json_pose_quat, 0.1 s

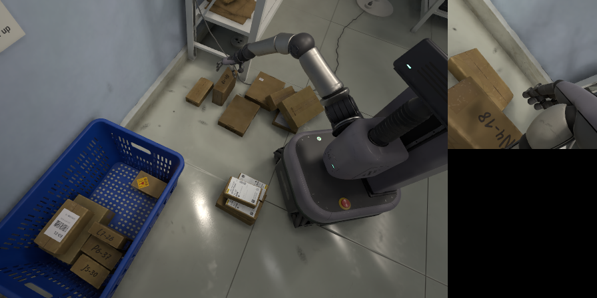R 401 -629 182, 0 1 -100, 82 -57 -1, 81, tips 12 -12 103, 18 90 103, 3 91 105, -10 91 102. Base. Camera 656 264 1104, -16 -43 -89, -98 17 10
{"arm": {"position": [0.401, -0.629, 0.182], "rotation": [0.004, -0.887, -0.463, -0.001], "gripper": 0.081, "thumb": [0.012, -0.012, 0.103], "index": [0.018, 0.090, 0.103], "middle": [0.003, 0.091, 0.105], "ring": [-0.010, 0.091, 0.102]}, "base": [0.000, 0.000, 0.000]}

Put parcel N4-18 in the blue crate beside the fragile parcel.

{"arm": {"position": [0.399, -0.629, 0.179], "rotation": [0.002, -0.889, -0.459, -0.004], "middle": [0.003, 0.090, 0.105], "ring": [-0.010, 0.090, 0.102]}}
